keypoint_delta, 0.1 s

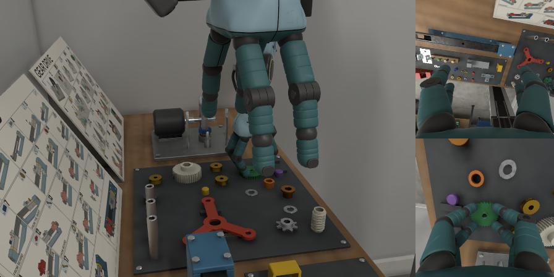R 91 411 804, 0 100 0, -94 0 -34, 23, tips 19 -20 131, 19 20 131, -19 20 131, -19 -21 131. L 37 130 337, 0 100 0, -31 0 95, 112, tips 19 66 131, 19 -66 131, -19 -66 131, -19 66 131. Base. Camera 1286, -1 39 92, 100 2 0

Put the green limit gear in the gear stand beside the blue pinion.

R491484508486499494514499505t500509498i500486495m500485495r500514495 L499500500 B500500500
